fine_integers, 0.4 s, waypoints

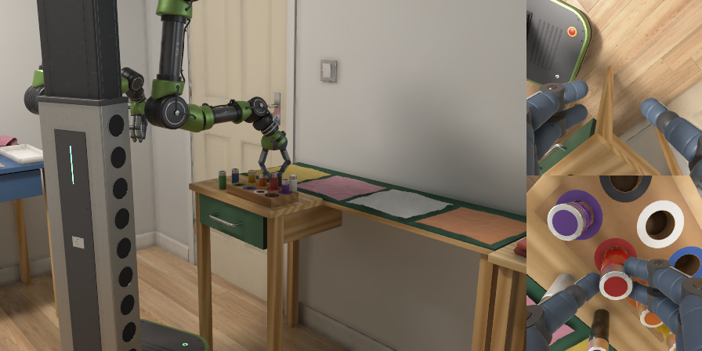R 380 -372 867, 0 0 -100, -57 82 0, 18, tips 0 -18 145, 12 17 146, -12 16 146. L 360 200 953, 0 0 -100, 94 34 0, 45, tips 0 32 146, 12 -30 147, -12 -30 147. Base. Camera -1338 -1252 1337, 86 46 -24, 47 -88 0
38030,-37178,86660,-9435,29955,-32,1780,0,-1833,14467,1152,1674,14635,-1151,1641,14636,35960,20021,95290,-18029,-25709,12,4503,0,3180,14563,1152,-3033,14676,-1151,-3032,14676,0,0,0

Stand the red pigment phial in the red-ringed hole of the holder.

38061,-37174,85349,-9342,29952,-59,347,0,-724,14065,1152,589,14209,-1152,706,14294,35947,20024,95292,-18027,-25706,11,4512,0,3218,14595,1151,-2970,14639,-1152,-2970,14639,0,0,0
